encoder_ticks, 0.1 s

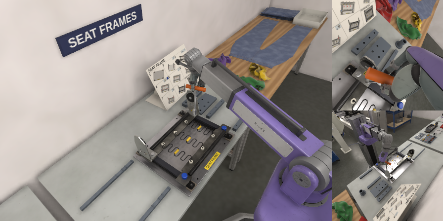R joints 17 100 161 -20 -93 69, 670 -242 258, -1 26 -96, 3 -96 -26, 10, tips 11 32 122, 22 55 121, 3 59 123, -12 62 119, -27 68 108. Torso joints 716. Base. Camera 166 605 999, 47 -56 -68, -79 -61 -4
2245,3189,161,1815,993,2831,10,11,32,122,22,55,121,3,59,123,-12,62,119,-27,68,108,716,0,0,2048

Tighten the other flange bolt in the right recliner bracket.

2243,3188,167,1807,971,2890,0,21,67,104,20,44,117,5,45,116,-12,55,117,-28,65,108,716,0,0,2048
